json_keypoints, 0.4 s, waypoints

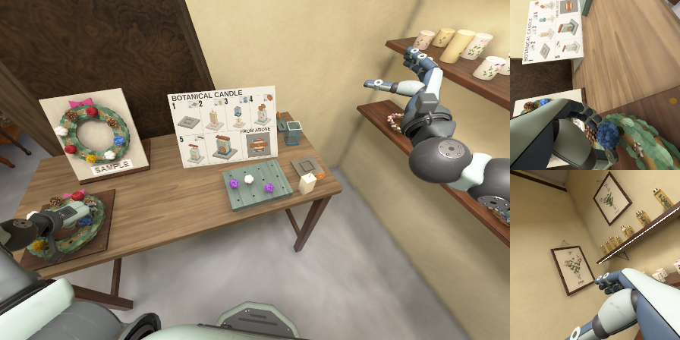R 554 -205 498, 80 60 0, 55 -74 39, 81, tips 13 -10 103, 18 89 104, 3 90 105, -11 90 102. L 350 589 77, 17 46 -87, -92 39 3, 43, tips 12 -10 105, 20 -66 105, 5 -66 106, -8 -35 49. Base. Camera 129 10 673, 63 7 -77, 11 -99 0
{"right": {"points": [457.5, -276.3, 497.7, 526.3, -167.5, 478.7, 581.5, -242.1, 517.5], "thumb": [12.5, -10.3, 103.3], "index": [17.8, 89.0, 104.3], "middle": [3.3, 89.6, 105.3], "ring": [-10.6, 89.9, 102.2]}, "left": {"points": [329.7, 534.2, 182.1, 320.6, 601.4, 78.2, 378.5, 576.5, 76.2], "thumb": [12.4, -10.0, 104.5], "index": [20.2, -65.7, 105.4], "middle": [5.0, -65.7, 106.0], "ring": [-8.3, -35.1, 48.8]}, "base": [0.0, 0.0, 0.000]}

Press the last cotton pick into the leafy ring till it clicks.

{"right": {"points": [457.1, -276.6, 497.7, 525.9, -167.8, 478.8, 581.1, -242.4, 517.6]}, "left": {"points": [359.0, 500.8, 223.3, 349.1, 570.7, 120.0, 412.7, 540.3, 117.4], "thumb": [12.6, -6.6, 104.5], "index": [20.1, -70.5, 105.4], "middle": [5.0, -70.7, 105.0], "ring": [-8.3, -33.9, 55.0]}}
